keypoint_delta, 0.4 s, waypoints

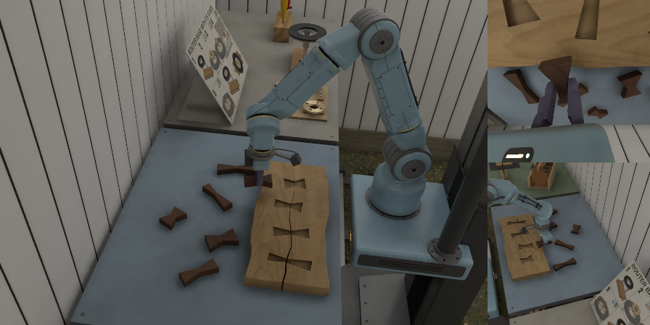R 65 880 990, 0 100 0, 6 0 -100, 19. Camera 970, 2 64 77, 100 -3 0

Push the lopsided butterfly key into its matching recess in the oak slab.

R573510455506501481494501519
